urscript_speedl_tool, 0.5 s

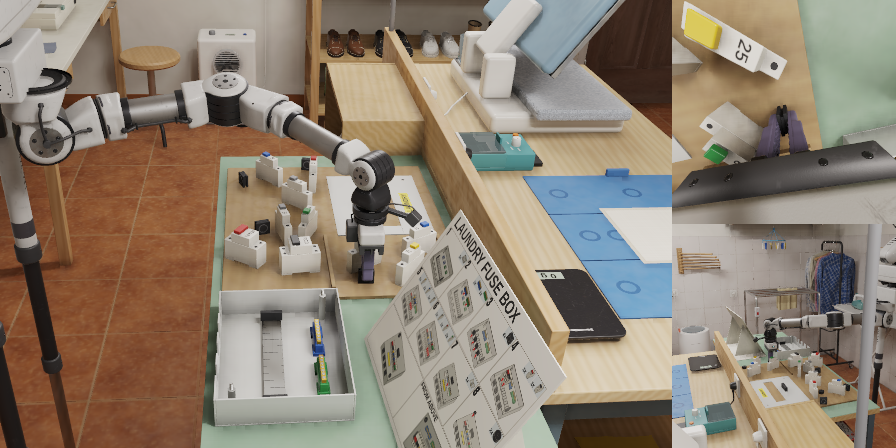R 95 846 1280, 1 100 0, 6 0 -100, 12. Base. Camera 881, 2 50 87, 100 -4 0

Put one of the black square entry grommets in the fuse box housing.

speedl(in_tool([-0.008, 0.009, -0.169, 0.00, 0.00, 0.03]), a=5)
rq_move(255)
set_base([0.000, 0.000, 0.000])
